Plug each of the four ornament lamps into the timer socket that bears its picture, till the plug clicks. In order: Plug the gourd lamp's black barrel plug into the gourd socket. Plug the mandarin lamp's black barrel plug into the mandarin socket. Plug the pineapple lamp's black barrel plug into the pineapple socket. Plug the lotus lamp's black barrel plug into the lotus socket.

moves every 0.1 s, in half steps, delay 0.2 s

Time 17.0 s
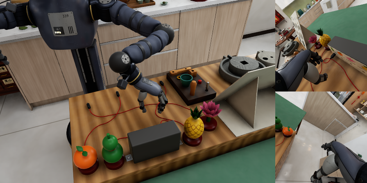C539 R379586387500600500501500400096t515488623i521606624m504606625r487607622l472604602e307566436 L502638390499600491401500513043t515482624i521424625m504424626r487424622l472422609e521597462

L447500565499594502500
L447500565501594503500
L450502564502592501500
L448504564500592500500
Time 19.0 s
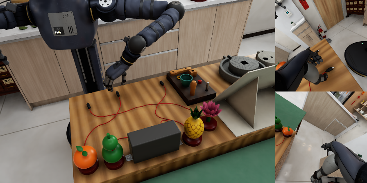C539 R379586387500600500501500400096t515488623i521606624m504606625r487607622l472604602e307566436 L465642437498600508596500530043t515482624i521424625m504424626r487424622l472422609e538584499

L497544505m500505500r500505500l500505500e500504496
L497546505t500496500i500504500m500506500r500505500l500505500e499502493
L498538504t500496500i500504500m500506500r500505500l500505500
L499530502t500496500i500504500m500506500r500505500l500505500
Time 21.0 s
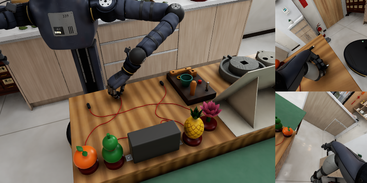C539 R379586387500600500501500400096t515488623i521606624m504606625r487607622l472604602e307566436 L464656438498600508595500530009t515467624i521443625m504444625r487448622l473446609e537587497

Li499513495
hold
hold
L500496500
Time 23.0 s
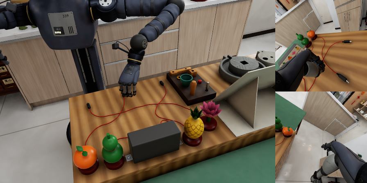C539 R379586387500600500501500400096t515488623i521606624m504606625r487607622l472604602e307566436 L476644423492600503540501592000t515457623i521448625m504450625r487449622l473447609e539580505

L486494533500570500500t500524502i501480501m500483501r500479500l501481499
L483494538500580500500i500484500m500485500
L482494540500586500500t500508500m500492500l501492499
L485496535500580500500
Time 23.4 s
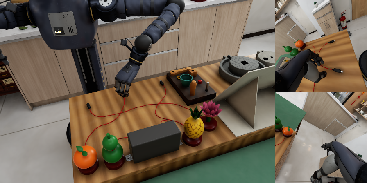C539 R379585387500600500501500400096t515488623i521606624m504606625r487607622l472604602e307566436 L474643429494600506575500566031t515477625i522430626m504431625r487429622l472427610e539580505

L490498524500566500500
L493498514500544500500
L497498505500520500500
hold
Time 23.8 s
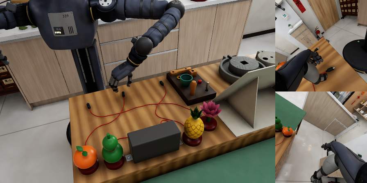C539 R379586387500600500501500400096t515488623i521606624m504606625r487607622l472604602e307566436 L471643435498600508598500518042t515481624i521424625m504425625r487424622l472422609e538584499

hold
hold
L499516502t500494500i500505500m500505500r500506500l500505500
L500534504
L499546506i500505500m500505500r500506500
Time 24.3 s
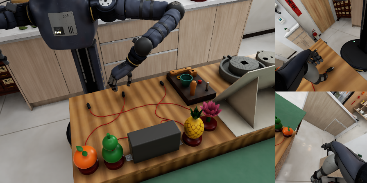C539 R379586387500600500501500400096t515488623i521606624m504606625r487607622l472604602e307566436 L471642436499600508599500513042t515482624i521424625m504425625r487424622l472422609e538585498

L499546506t500496500i500505500m500505500r500506500l500505500
L500540504t500496500i500505500m500505500r500506500l500505500
L499530502t500496500i500505500m500505500r500506500l500505500
L499520502t500496500i500505500m500505500r500506500l500505500
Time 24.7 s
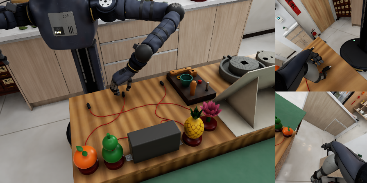C539 R379586387500600500501500400096t515488623i521606624m504606625r487607622l472604602e307566436 L471651437499600508599500513030t515475624i521430625m504431625r487432622l472428609e537586497

L500512500t500496500i500505500m500505500r500506500l500505500
L500506500t500496500i500505500m500505500r500506500l500505500
Lt500496500i500505500m500505500r500506500l500506500
Lt500495500i500505500m500505500r500506500l500506500
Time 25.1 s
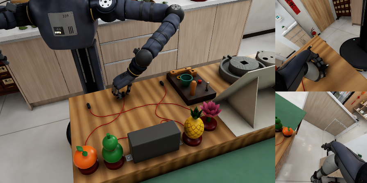C539 R379586387500600500501500400096t515488623i521606624m504606625r487607622l472604602e307566436 L471656437499600508599500513019t515471624i521437625m504437625r487440622l472434609e537588497

Lt500495500i500506500m500505500r500506499l500506500
Lt500499500i500501500m500501500r500502499l501506500
Lt501491497i499504498m500502499
Lt501483493i499508496m500504497
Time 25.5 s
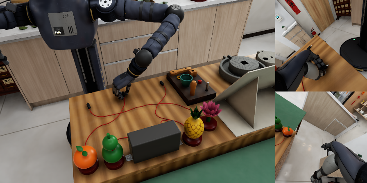C539 R379586387500600500501500400096t515488623i521606624m504606625r487607622l472604602e307566436 L471656437499600508599500513010t515467625i521442626m504442626r487447622l472442609e537588497

Lt502478491i499511495m500506497
Lt502480492i499512495
Lt502481493i499513495m500507497r500501500
hold
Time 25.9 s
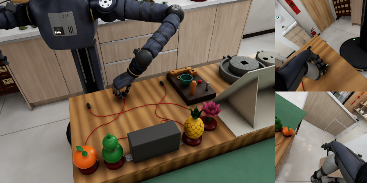C539 R379586387500600500501500400096t515488623i521606624m504606625r487607622l472604602e307566436 L471656437499600508599500513008t515465624i521442625m504442625r487447621l473446609e537588497

L500496500
L500492500
L502484496502494501500
L504476493502486501500
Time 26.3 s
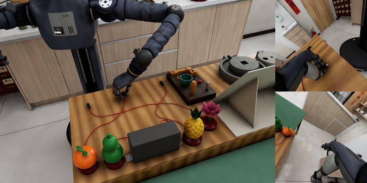C539 R379586387500600500501500400096t515488623i521606624m504606625r487607622l472604602e307566436 L471656437499600508599500513008t515464624i520442625m503442625r487448621l473446609e537588497

L509470487500470500500
L515468479501454498500
L522470469501436498500t501482493m501507497
L528472458498422499500
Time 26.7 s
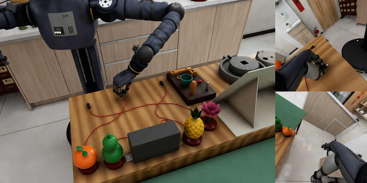C539 R379586387500600500501500400096t515488623i521606624m504606625r487607622l472604602e307566436 L472651435497600508597500525008t515464624i520442625m503442625r487448621l473446609e538585499

L530476453497418501500
L529482450499418502500
L530488448500418500500
L531492446500418500500
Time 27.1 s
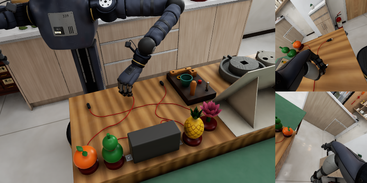C539 R379586387500600500501500400096t515488623i521606624m504606625r487607622l472604602e307566436 L478645427494600506570500571008t515464624i520442625m504442625r487448621l473446609e539580506

L532496445500416500500
L533500443500412500500
L532502440500408500500e490536439
L533504438501408498500e483540422
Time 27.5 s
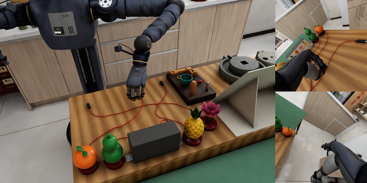C539 R379586387500600500501500400096t515488623i521606624m504606625r487607622l472604602e307566436 L484644415491600502516500599008t515464624i520442625m504442625r487448621l473446609e538581503

L533508438501408498500
L530512439501408498500
L529512443501408498500
L525512445501410498500
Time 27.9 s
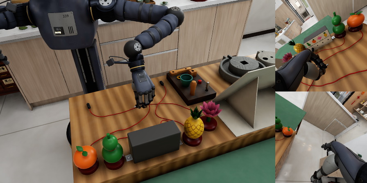C539 R379586387500600500501500400096t515488623i521606624m504606625r487607622l472604602e307566436 L492644402492600496451500587008t515464624i520442625m504442625r487448621l473446609e535590488

L523514449501410498500
L518514455503408499500e430532407
L513510460503414499500e430522416
L510508467503426499500t500482494e433516428
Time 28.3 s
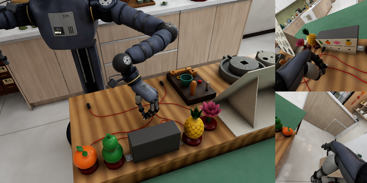C539 R379586387500600500501500400096t515488623i521606624m504606625r487607622l472604602e307566436 L498647389496600491407500537008t515464624i520442625m504442625r487448621l473446609e524600469

L509508473501442498500e445510445
L506506479501458498500
L505502485501476498500
L503500490500490500500
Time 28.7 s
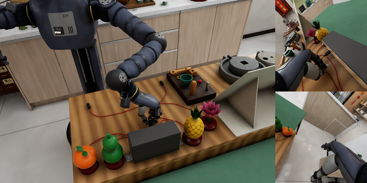C539 R379586387500600500501500400096t515488623i521606624m504606625r487607622l472604602e307566436 L501649382501600491402499482008t514465624i520442625m504442625r487448621l473446609e511603453

hold
hold
L501500498
L504500493
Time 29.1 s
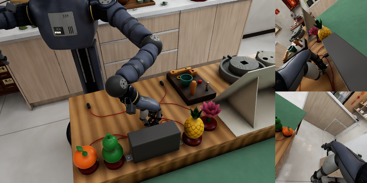C539 R379586387500600500501500400096t515488623i521606624m504606625r487607622l472604602e307566436 L502649379502600492404500471008t514465624i520442625m504442625r487448621l473446609e507604450

L505500485
L506498479t503479492i500512496l500501500
L505498476
L505500480
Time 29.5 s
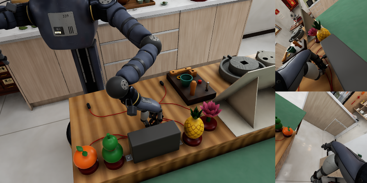C539 R379586387500600500501500400096t515488623i521606624m504606625r487607622l472604602e307566436 L503649377502600492404500471008t514465624i520442625m504442625r487448621l473446609e506603449

L504500487
L503500490
L502500492
L502498492
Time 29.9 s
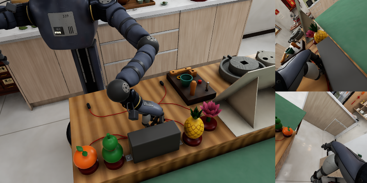C539 R379586387500600500501500400096t515488623i521606624m504606625r487607622l472604602e307566436 L504649373502600492404500471008t515464624i521442626m504442625r487448621l473447609e503602446

L503498490
hold
hold
hold
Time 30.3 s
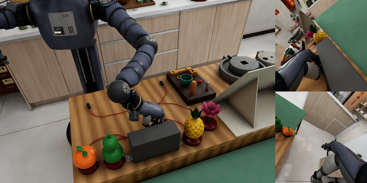C539 R379585388500600500501500400096t515488623i521606624m504606625r487607622l472604602e307566436 L504649372502600492404500471008t514464624i521442626m504442625r487448621l473447609e502602445

L503500490t505469485i499519492m501511495r500501500
L503500486t507459477i499525489m501514494
L502500483t508459476i498525488
L502500479t508459476m501515493r501502500l500501500
L503500477t509459476i499527487m501517492r501503500
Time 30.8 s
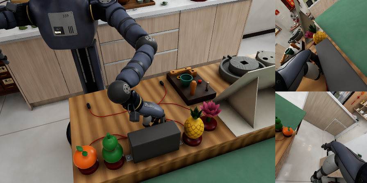C539 R379585388500600500501500400096t515488623i521606624m504606625r487607622l472604602e307566436 L505649372502600493404500471007t513464624i521442626m504441626r487447622l473447609e501602445

L502500474l500502500
L502500470
R500504491 L499500466
L501500471
